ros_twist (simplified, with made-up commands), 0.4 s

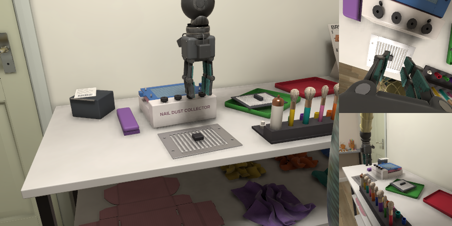R 598 44 146, 0 0 -100, -23 -97 0, 39. Base. Camera -50 513 387, 81 -46 -37, -51 -86 -4

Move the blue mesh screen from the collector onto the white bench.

twist: {linear: {x: 0.174, y: -0.142, z: 0.013}, angular: {x: 0.00, y: 0.00, z: 0.00}}
gripper: {position: 0.034}
cmd_vel: {linear: {x: 0.000, y: 0.000}, angular: {z: 0.000}}
